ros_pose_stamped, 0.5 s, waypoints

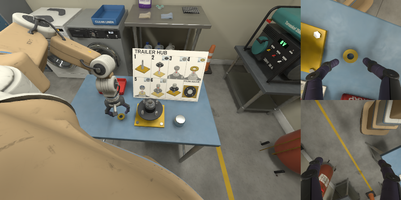R 298 -434 335, 0 0 -100, 0 100 0, 126, tips 0 -74 146, 0 74 147. L 237 371 54, 0 0 -100, -79 61 0, 55, tips 0 36 146, 0 -36 147. Base. Head 36 54. Camera 74 43 628, 48 34 -81, 58 -81 0
right_pose: {position: {x: 0.2983, y: -0.4340, z: 0.3351}, orientation: {x: 0.000, y: -1.000, z: -0.001, w: 0.001}}
right_gripper: {position: 0.1261}
right_thumb: {thumb_x: 0.0000, thumb_y: -0.0744, thumb_z: 0.1461}
right_index: {index_x: 0.0000, index_y: 0.0736, index_z: 0.1467}
left_pose: {position: {x: 0.2372, y: 0.3708, z: 0.0544}, orientation: {x: 0.439, y: -0.898, z: -0.001, w: 0.002}}
left_gripper: {position: 0.0552}
left_thumb: {thumb_x: 0.0000, thumb_y: 0.0361, thumb_z: 0.1459}
left_index: {index_x: 0.0000, index_y: -0.0357, index_z: 0.1465}
base: {forward: 0.0000, left: 0.0000, turn_left: 0.000}
head: {pan: 0.622, tilt: 0.943}

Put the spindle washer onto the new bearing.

right_pose: {position: {x: 0.2984, y: -0.4338, z: 0.3350}, orientation: {x: 0.000, y: -1.000, z: -0.001, w: 0.001}}
left_pose: {position: {x: 0.2376, y: 0.3700, z: 0.0249}, orientation: {x: 0.439, y: -0.898, z: -0.001, w: 0.001}}
left_gripper: {position: 0.0551}
left_thumb: {thumb_x: 0.0000, thumb_y: 0.0364, thumb_z: 0.1458}
left_index: {index_x: 0.0000, index_y: -0.0357, index_z: 0.1466}
base: {forward: 0.0001, left: -0.0001, turn_left: 0.000}
